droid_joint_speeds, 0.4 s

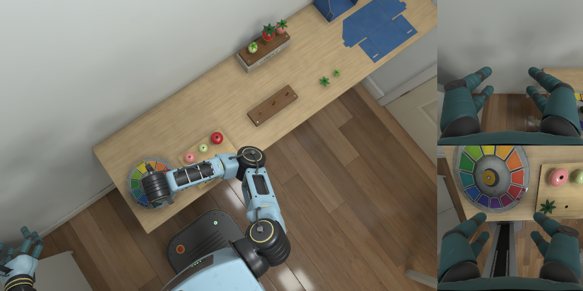R joints 45 28 -57 122 59 -115 167, 357 -78 158, 0 0 -100, -3 -100 0, 75, tips 19 -46 131, 19 45 131, -19 45 131, -19 -45 131. L joints 13 12 21 143 24 -104 87, 470 329 323, 82 0 -58, 0 -100 0, 58, tips 19 37 131, 19 -37 131, -19 -37 131, -19 37 131. Torso joints 743. Base. Camera 226 -184 1213, 15 -12 -98, -59 -81 1

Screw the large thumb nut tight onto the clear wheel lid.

done
